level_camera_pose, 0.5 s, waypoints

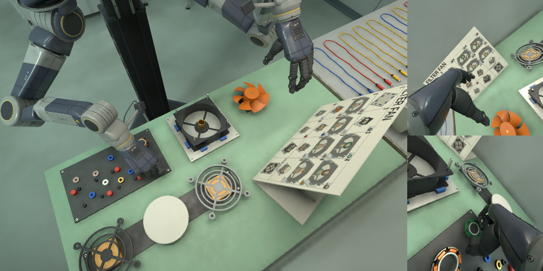R -171 673 244, 0 100 1, 77 0 -63, 23, tips 17 21 106, 17 73 107, 6 44 74, -10 41 66, -22 39 60. L 209 439 424, 0 100 0, -51 0 86, 96, tips 15 12 123, 21 -106 124, 4 -106 125, -13 -107 122, -28 -104 102. Base. Camera 680, 0 88 47, 100 0 0
R457668311500600501577500437023t500500500i500500500m500500500r500500500l500500500 L552610356500600500449500586096t500500500i500500500m500500500r500500500l500500500 B500500500

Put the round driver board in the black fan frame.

R457669311500600500577500437013t500507499i500493499m500500497r500500497l500500497
